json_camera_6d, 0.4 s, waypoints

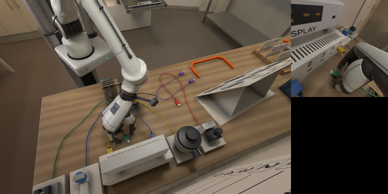R -90 174 587, 14 70 70, -79 51 -35, 23, tips 22 36 177, 22 98 178, 9 61 105, -14 57 94, -31 56 84. Base. Camera 604, 0 -57 -82
{"arm": {"position": [-0.090, 0.174, 0.587], "rotation": [0.597, 0.500, -0.628, -0.790, 0.505, -0.348], "gripper": 0.023, "thumb": [0.022, 0.036, 0.177], "index": [0.022, 0.098, 0.178], "middle": [0.009, 0.061, 0.105], "ring": [-0.014, 0.057, 0.094], "little": [-0.031, 0.056, 0.084]}, "base": [0.000, 0.000, 0.000]}

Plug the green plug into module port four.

{"arm": {"position": [-0.090, 0.174, 0.588], "rotation": [0.617, 0.485, -0.620, -0.773, 0.523, -0.359], "gripper": 0.020, "thumb": [0.021, 0.039, 0.177], "index": [0.021, 0.095, 0.178], "middle": [0.009, 0.062, 0.105], "ring": [-0.014, 0.057, 0.094], "little": [-0.030, 0.056, 0.083]}, "base": [0.000, 0.000, 0.000]}
